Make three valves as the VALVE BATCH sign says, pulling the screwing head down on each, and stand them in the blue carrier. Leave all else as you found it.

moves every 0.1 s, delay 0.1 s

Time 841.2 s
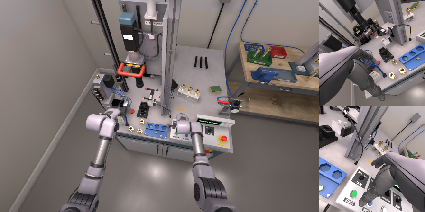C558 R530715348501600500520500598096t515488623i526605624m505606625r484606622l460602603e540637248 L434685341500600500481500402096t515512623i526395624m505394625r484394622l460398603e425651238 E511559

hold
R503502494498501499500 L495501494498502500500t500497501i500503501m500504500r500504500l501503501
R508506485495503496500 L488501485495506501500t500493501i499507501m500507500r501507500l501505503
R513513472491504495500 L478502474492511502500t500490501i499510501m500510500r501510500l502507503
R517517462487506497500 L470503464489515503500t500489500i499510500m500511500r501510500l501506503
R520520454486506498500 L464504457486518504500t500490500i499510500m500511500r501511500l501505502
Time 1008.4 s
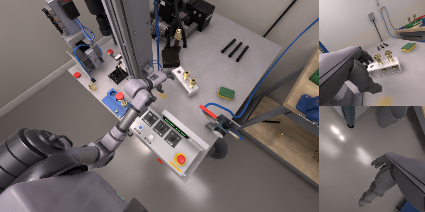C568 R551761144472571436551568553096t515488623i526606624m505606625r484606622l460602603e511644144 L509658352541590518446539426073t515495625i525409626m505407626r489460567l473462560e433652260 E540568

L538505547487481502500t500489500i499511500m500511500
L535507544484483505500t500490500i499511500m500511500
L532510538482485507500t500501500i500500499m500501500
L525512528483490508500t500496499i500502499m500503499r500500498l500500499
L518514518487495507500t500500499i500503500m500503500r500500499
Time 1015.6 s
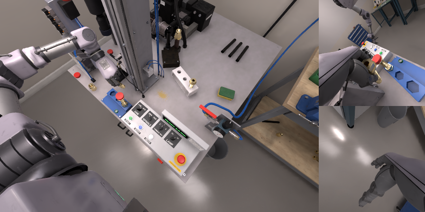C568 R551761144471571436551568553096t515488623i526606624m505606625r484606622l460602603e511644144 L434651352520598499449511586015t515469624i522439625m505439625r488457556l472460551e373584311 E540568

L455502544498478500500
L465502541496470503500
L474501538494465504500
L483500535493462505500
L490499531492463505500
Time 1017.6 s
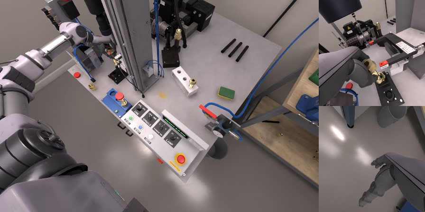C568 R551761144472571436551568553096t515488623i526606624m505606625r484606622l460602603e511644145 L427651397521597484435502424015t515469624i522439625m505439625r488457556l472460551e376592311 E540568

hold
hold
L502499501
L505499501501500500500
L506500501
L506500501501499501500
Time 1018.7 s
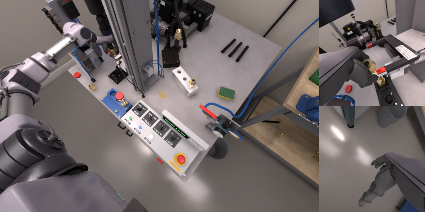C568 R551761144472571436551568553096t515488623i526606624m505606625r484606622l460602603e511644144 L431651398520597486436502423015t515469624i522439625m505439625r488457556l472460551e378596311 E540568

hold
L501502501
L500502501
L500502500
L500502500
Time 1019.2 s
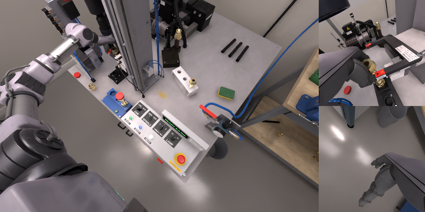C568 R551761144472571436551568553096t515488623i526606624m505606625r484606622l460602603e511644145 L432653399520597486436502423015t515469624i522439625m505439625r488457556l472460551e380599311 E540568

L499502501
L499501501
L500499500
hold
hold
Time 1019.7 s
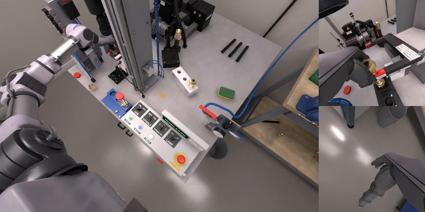C568 R551761144472571436551568553096t515488623i526606624m505606625r484606622l460602603e511644145 L432653399520597486436502423015t515469624i522439625m505439625r488457556l472460551e380600311 E540568

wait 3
L499499500t504467485
Lt502483495i499509497m500509496
Lt500500499i500499500m500501500
Lt500501500m500499500
hold
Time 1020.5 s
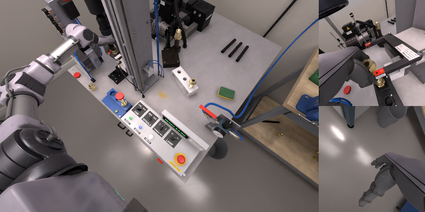C568 R551761144472571436551568553096t515488623i526606624m505606625r484606622l460602603e511644144 L432653399520597486436502423018t515471624i522438625m505438626r488457556l472460551e379599311 E540568

Lt500499500i500499500m500499500
Lt500501500m500499500
Lt500504500i500495500m500495500r500500501l500500501
L499499501t500508500i501491499m500491499r500501505l500501504
L493494506t500509500i501489499m500490499r500503506
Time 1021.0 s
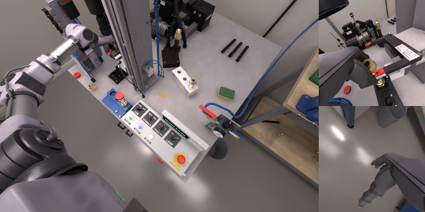C568 R551761144472571436551568553096t515488623i526606624m505606625r484606622l460602603e511644144 L432653399520597486436502423025t515474624i522434625m505434626r488457557l472460551e379599311 E540568

L487490511t500506500i501493500r500502507l500501505
L485489512500500501500m500497500r500501505l500501504
L486491510500499503500l500501504
L490494505500495508500r500500502
L493498500501491513500
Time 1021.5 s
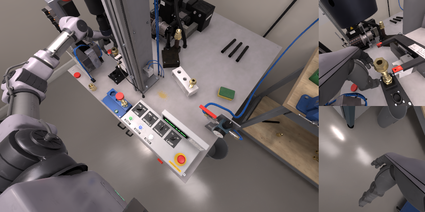C568 R551761144472571436551568553096t515488623i526606624m505606625r484606622l460602603e511644144 L425648404517598486437500422041t515481624i523425625m505425625r489460565l473462558e381598313 E540568

L494499496502487516500l500501501
L494499493502484517500
L494499490503481517500
L493498487505479517500
L492497483506478517500
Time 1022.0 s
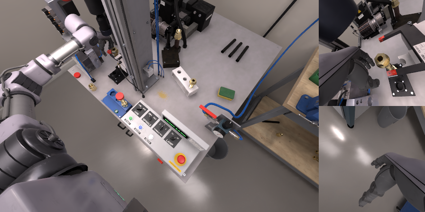C568 R551761144472571436551568553096t515488623i526606624m505606625r484606622l460602603e511644144 L421648401490599492464489407041t515481624i523425625m505425625r489460566l473463560e378597310 E540568

L491495479508478518500
L491494474510478518500
L492494470513479516500
L493496466516480513500
L497497461517483510500
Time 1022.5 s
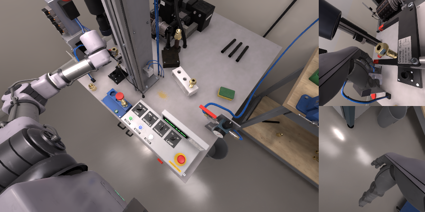C568 R551761144472571436551568553096t515488623i526606624m505606625r484606622l460602603e511644144 L416644388463593502506504400041t515481624i523425625m505425625r489460566l473463560e377606304 E540568

L505499455513488506500
L513501448508493502500
L521504446499501500500
L528506448490508499500
L534508449484516498500
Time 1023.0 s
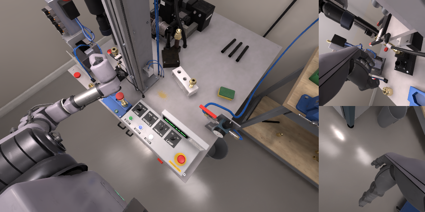C568 R550761144472571436551568553096t515488623i526606624m505606625r484606622l460602603e511644144 L422644363457590511516520403041t515481624i523425625m505425625r489460566l473463560e381624289 E540568

L538509453480522498500
L539510456479527499500
L541511461479530498500
L542513466480532496500
L541515471483533494500
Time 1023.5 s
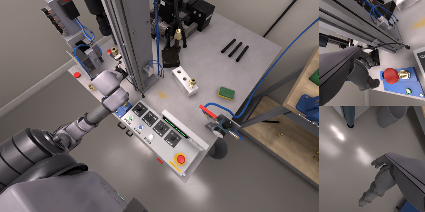C568 R551761144472571436551568553096t515488623i526606624m505606625r484606622l460602603e511644145 L441649339462592498473487405041t515481624i523425625m505425625r489460566l473463560e398642274 E540568

L540520478488533491500
L540525484492533487500
L534526490497528483500
L528525494501524480500
L522523496502519480500
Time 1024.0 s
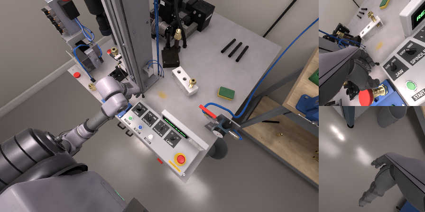C568 R551761144472571436551568553096t515488623i526606624m505606625r484606622l460602603e511644144 L461660330481598502424486436041t515481624i523425625m505425625r489460566l473463560e398643267 E540568

L518520497502514480500
L514518499502510482500
L510518500501507485500
L506522500501504491500
L502523499
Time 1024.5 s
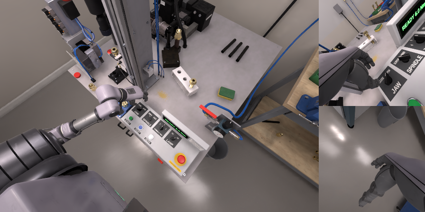C568 R550761144471571436551568553096t515488623i526606624m505606625r484606622l460602603e511644144 L470670329510599506413512453041t515481624i523425625m505425625r489460566l473463560e380632266 E540568

L499515494500501498500
L496505490
L496501488
L499501487
L503501487
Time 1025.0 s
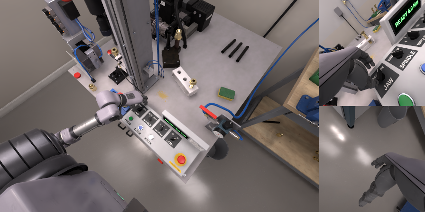C568 R550761145471571436551568553096t515488623i526606624m505606625r484606622l460602603e511644144 L469676325513599507412514454039t512479624i523425625m505425625r489460566l473463560e380633259 E540568

L505500489t503502501
L506500492
L506500494t504500501
hold
L502500499
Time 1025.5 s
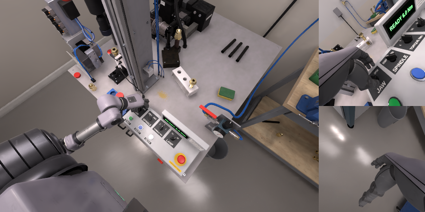C568 R551761144472571436551568553096t515488623i526606624m505606625r484606622l460602603e511644144 L471676321513599507412514454043t515483625i523425625m505425625r489460566l473463560e384637252 E540568

Lt502498500
hold
Lt501497499
Lt500496499
L500497500
L499491500
L498484502500501500500
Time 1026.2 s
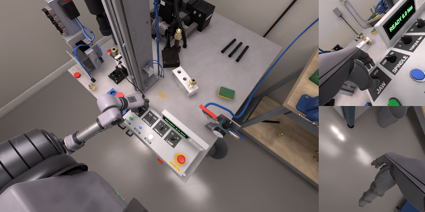C568 R551761144472571436551568553096t515488623i526606624m505606625r484606622l460602603e511644145 L471675321513599507412514454042t516482624i523425625m505425625r489460566l473463560e385637252 E540568

L498478504500505501500t500496499
L498476505501511503500t499498500
L498477507501518505500t499501500
L499479508501521506500
L499483507501519505500
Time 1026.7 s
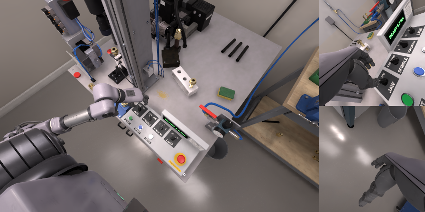C568 R551761144471571436551568553096t515488623i526606624m505606625r484606622l460602603e511644144 L470663323508599506404510473039t515479624i523425625m505425625r489460566l473463560e373624272 E540568

L500488504501514503500
L499495502500507502500
hold
hold
hold
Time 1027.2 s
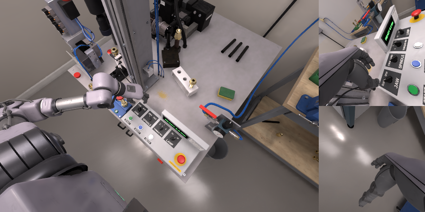C568 R551761144472571436551568553096t515488623i526606624m505606625r484606622l460602603e511644144 L469659325505600506401505489040t515480624i523425625m505425625r489460566l473463560e368609289 E540568

hold
hold
L501501500
hold
hold
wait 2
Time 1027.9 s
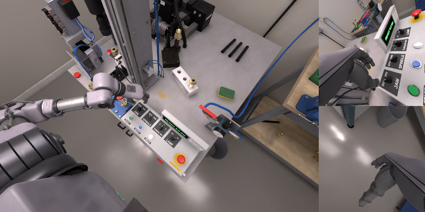C568 R551761144472571436551568553096t515488623i526606624m505606625r484606622l460602603e511644144 L470659325505600506401505489040t515480624i523425625m505425625r489460566l473463560e369611288 E540568

B499501501
B492505508
B479512521
B467520534
B461523539
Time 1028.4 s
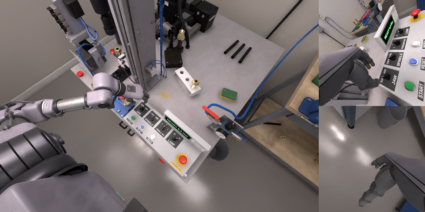C568 R552761145472572436551567553096t515488623i526606624m505606625r484606622l460602603e510644144 L470659325505600506401506489040t515480624i523425625m505425625r489460566l473463560e368611288 E540568

B462522538
B473516527
B488507513
hold
hold
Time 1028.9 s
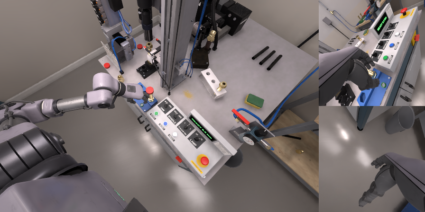C568 R550761144471571436551568553096t515488623i526606624m505606625r484606622l460602603e511644145 L469659325505600506401505489040t515480624i523425625m505425625r489460566l473463560e369610288 E540568

hold
hold
hold
hold
hold
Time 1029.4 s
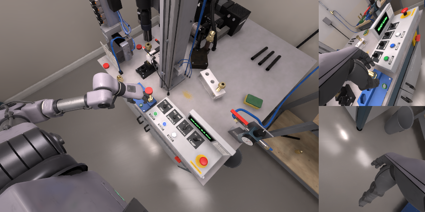C568 R551761144472571436551568553096t515488623i526606624m505606625r484606622l460602603e511644144 L470659325505600506401505489040t515480624i523425625m505425625r489460566l473463560e369611288 E540568

hold
L500496502499500504500
L500490505498500508500
L499482509497500511500
L497475512495499514500
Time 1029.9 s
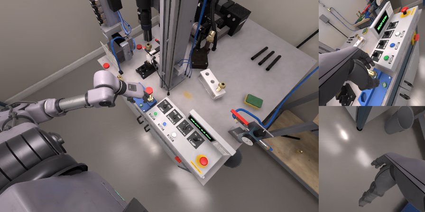C568 R551761144472571436551568553096t515488623i526606624m505606625r484606622l460602603e511644145 L469658326499600504401500489040t515480624i523425625m505425625r489460566l473463560e372614289 E540568

L494464517495498516500
L492455521496497516500
L489448525498495515500
L488446526499493512500
L487446525501493509500
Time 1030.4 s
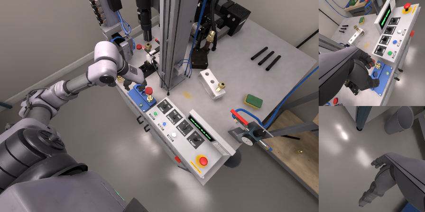C568 R551761144472571436551568553096t515488623i526606624m505606625r484606622l460602603e511644144 L465637335473596497405473485040t515480624i523425625m505425625r489460566l473463560e386615305 E540568

L487446524504494507500
L487447524505495504500
L487447524505497501500
L486446525506500499500
L486447524505504496500
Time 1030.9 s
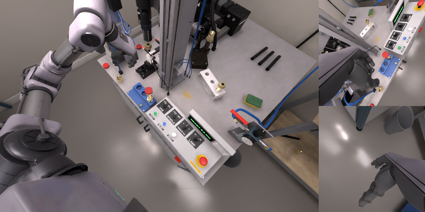C568 R551761144472571436551568553096t515488623i526606624m505606625r484606622l460602603e511644144 L458608349464593500410465474040t515480624i523425625m505425625r489460566l473463560e390600320 E540568

L486447525504508493500
L486448526504510489500
L487449528502512483500
L488449530500512478500
L489449533499510473500
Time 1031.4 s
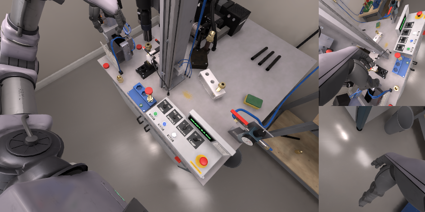C568 R551761144471571436551568553096t515488623i526606624m505606625r484606622l460602603e511644144 L451579363482598510402484486040t515480624i523425625m505425625r489460566l473463560e385580322 E540568

L492452536498508470500
L496459538497504472500
L501470537496500477500
L506481534496495484500
L509492529497493491500
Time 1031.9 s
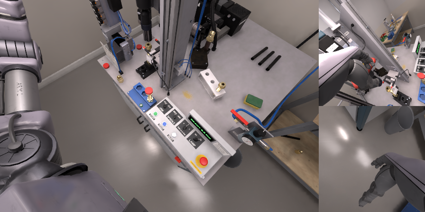C568 R551761144472571436551568553096t515488623i526606624m505606625r484606622l460602603e511644144 L450555381532595506405532496040t515480624i523425625m505425625r489460566l473463560e394576329 E540568

L510503520498494496500
L509511511499496498500
L506510504
hold
hold
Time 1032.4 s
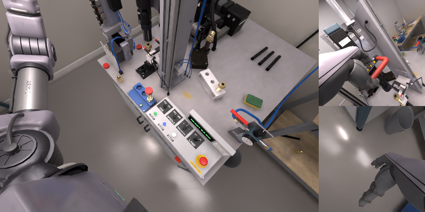C568 R551761144472571436551568553096t515488623i526606624m505606625r484606622l460602603e511644145 L454556391541591505410541487040t515480624i523425625m505425625r489460566l473463560e400578332 E540568

hold
L505511502t500499500i500502500m500501500
L509521503500500501500t500496500i500505500m500504500
L510522502
L508516501i500501500m500504500
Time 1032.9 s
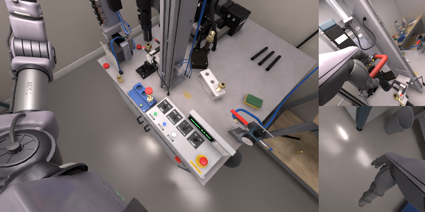C568 R551761144472571436551568553096t515488623i526606624m505606625r484606622l460602603e511644144 L456560391540592505409540487037t515479624i523427625m505427625r489460566l473463560e399580331 E540568

L504511501t500497500i500499500m500504500
L502507501t500497500i500498500m500504500
Lt500497500m500504500
Lt500497500m500504500
Lt500497500m500504500
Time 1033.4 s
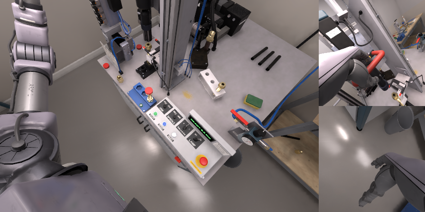C568 R551761144472571436551568553096t515488623i526606624m505606625r484606622l460602603e511644144 L458566392540592506409540487029t515474624i523427625m505433625r489460565l473463560e398583330 E540568

L501501500t500497500m500504500
L501506500t500497500m500504500
L500513499t500497500m500504500
L499524499500500500500t500497500m500505500
L499536499t500497500m500505500
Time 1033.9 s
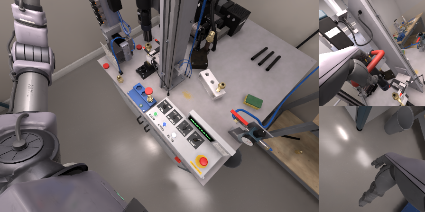C568 R551761145472572436551568553096t515488623i526606624m505606625r484606622l460602603e511644144 L459567392540592507409540488022t515470624i523427625m505439625r489459563l473463560e396583329 E540568

L499544499t500497500m500505500
L499547499t499497500m500505500
L499544499t499497500m500505500
L499540499t500497500m500504500
L499533499t500497500m500503500
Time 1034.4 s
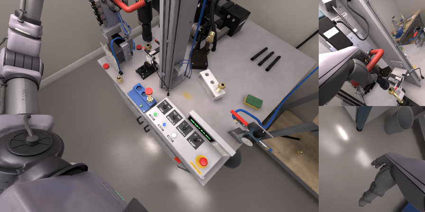C568 R551762145472572436551568553096t515488623i526606624m505606625r484606622l460602603e511644144 L459583392539592508409539489014t515465624i523427625m505447625r488457562l473463560e386584322 E540568

L499525499t500497500
L499517499t500497500
Lt500497500
Lt500497500
Lt500497500
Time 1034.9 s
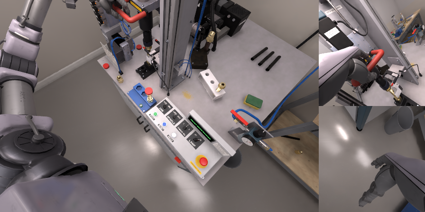C568 R551761145472572436551568553096t515488623i526606624m505606625r484606622l460602603e511644144 L459591392539592507409540488008t515461624i523427625m505450625r488458564l473463560e383584320 E540568

Lt500497500
Lt501495498i500504499m500503498r500502502l500500499
L499509499t502483493i499510498m500510495r500501500l500500498
L500515499t504471485i499517496m500516491r500500499l500500497
L500520499t504469482i499516496m500517490r500499498
L499520499t502476486i499509497m500511493r500499498l500500497
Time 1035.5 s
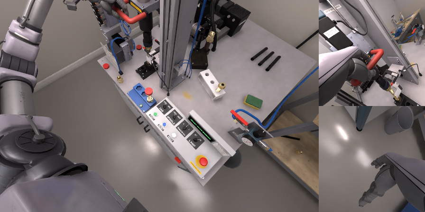C568 R551761145472572436551568553096t515488623i526606624m505606625r484606622l460602603e511644144 L459593392539592508409540489000t517451621i522438623m505458621r488455561l473463557e383584320 E540568

L499518499t503475485i499509497m500507495r500500499
L499517499l500500498
L499520499l500500498
L499521499l500499498
L499520498l500499498
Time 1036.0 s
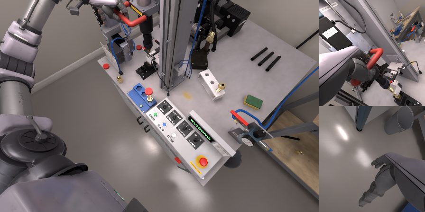C568 R551762145472572436551568553096t515488623i526606624m505606625r484606622l460602603e511644144 L458596392538592509408539490000t518450620i522439623m505461619r488453560l473463554e381584319 E540568

L499519498l500499498
L500519498
L500520498l500499499
L499520498
L499520498l500499499
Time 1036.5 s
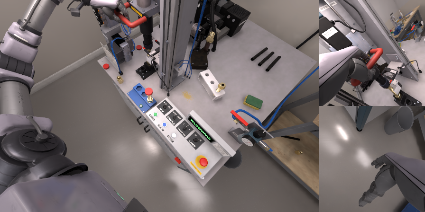C568 R551762145472572436551568553096t515488623i526606624m505606625r484606622l460602603e511644144 L459597392537592510408538490000t518450620i522439623m505461619r488453560l473461552e381584318 E540568

L499520498l500499499
L500521498
hold
L499520498
L499520498
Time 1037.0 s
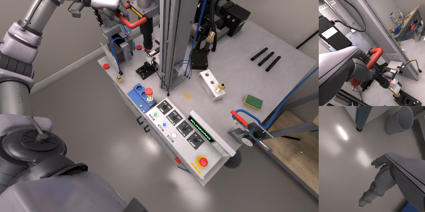C568 R551762145472572436551568553096t515488623i526606624m505606625r484606622l460602603e511644144 L459598392537592510408538490000t518450620i522439623m505461619r488453560l472460551e381584318 E540568

L499521498
hold
L500521498
hold
L499521498
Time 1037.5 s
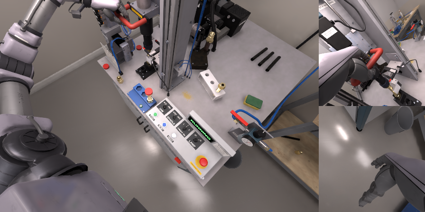C568 R551762145472572436551568553096t515488623i526606624m505606625r484606622l460602603e511644144 L459598392537592510408538490000t518450620i522439623m505461619r488453560l472460551e380584318 E540568

hold
L499521498
hold
L499521498
L500521498
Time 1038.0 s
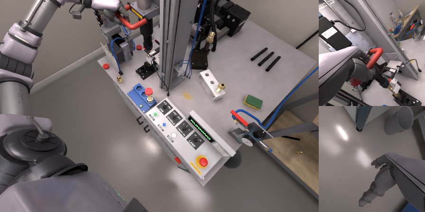C568 R551762145472572436551568553096t515488623i526606624m505606625r484606622l460602603e511644144 L458599392537592510408538490000t518450620i522439623m505461619r488453560l472460551e380584318 E540568

L499521498
L499521498
L499521498
L499521498
L499522498
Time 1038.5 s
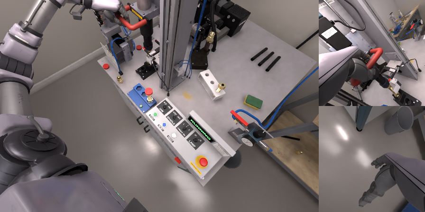C568 R551762145472572436551568553096t515488623i526606624m505606625r484606622l460602603e511644144 L458600392537592510408538490000t518450620i522439623m505461619r488453560l472460551e380584318 E540568

hold
hold
L499521498
hold
L499522498
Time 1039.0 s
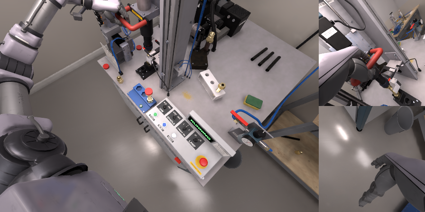C568 R551762145472572436551568553096t515488623i526606624m505606625r484606622l460602603e511644144 L459600392537592510408538490000t518450620i522439623m505461619r488453560l472460551e380584318 E540568

hold
hold
L499521498
hold
L499522498
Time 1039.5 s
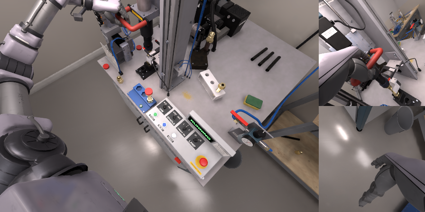C568 R551762145472572436551568553096t515488623i526606624m505606625r484606622l460602603e511644144 L459601392537592510408538490000t518450620i522439623m505461619r488453560l472460551e380584317 E540568

hold
hold
L499521498
hold
L499521498
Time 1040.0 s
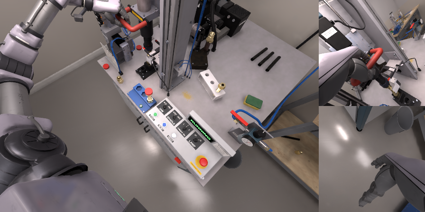C568 R551762145472572436551568553096t515488623i526606624m505606625r484606622l460602603e511644144 L459601392537592510408538490000t518450620i522439623m505462619r488453560l472460551e380584317 E540568

hold
hold
hold
hold
L499520498
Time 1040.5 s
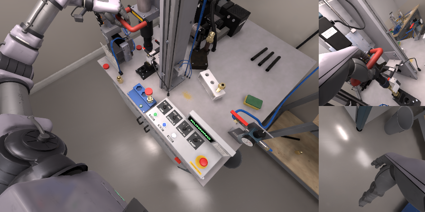C568 R551761145472572436551568553096t515488623i526606624m505606625r484606622l460602603e511644144 L459602392537592510408538490000t518450620i522439623m505462619r488453560l472460551e380584317 E540568

hold
L499520499
hold
L499520498
hold
